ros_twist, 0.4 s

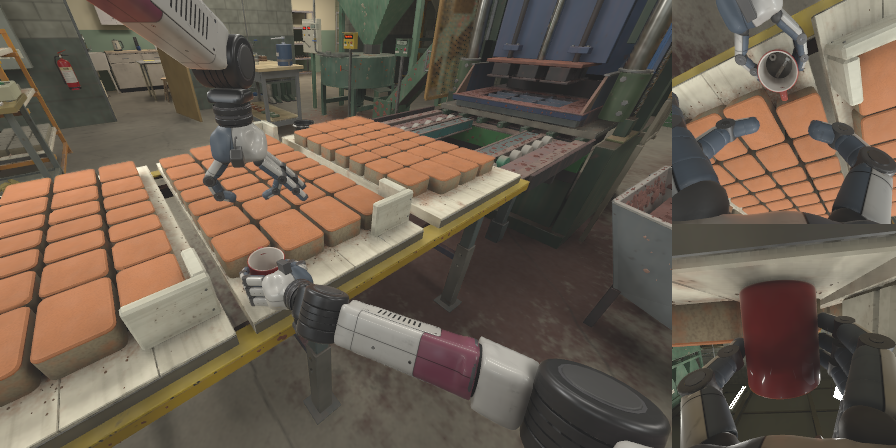R 604 322 839, 52 77 -37, -83 56 0, 73, tips 0 -48 145, 23 41 147, 0 42 147, -23 41 147. L 621 347 1012, 0 1 -100, -49 87 1, 48, tips 0 34 129, 23 -102 129, 0 -32 131, -23 -103 129. Camera 226 29 1283, 78 28 -57, 33 -94 0

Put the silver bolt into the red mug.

right_twist: {linear: {x: 0.000, y: 0.000, z: 0.000}, angular: {x: 0.00, y: 0.00, z: 0.00}}
right_gripper: {position: 0.087}
right_thumb: {thumb_x: 0.000, thumb_y: -0.027, thumb_z: 0.000}
right_index: {index_x: 0.000, index_y: 0.030, index_z: -0.002}
right_middle: {middle_x: 0.000, middle_y: 0.026, middle_z: -0.002}
right_ring: {ring_x: 0.000, ring_y: 0.028, ring_z: -0.002}
left_twist: {linear: {x: 0.000, y: 0.000, z: 0.000}, angular: {x: 0.00, y: 0.00, z: 0.00}}
left_gripper: {position: 0.048}
left_thumb: {thumb_x: 0.000, thumb_y: 0.000, thumb_z: 0.000}
left_index: {index_x: 0.000, index_y: 0.000, index_z: 0.000}
left_middle: {middle_x: 0.000, middle_y: 0.000, middle_z: 0.000}
left_ring: {ring_x: 0.000, ring_y: 0.000, ring_z: 0.000}
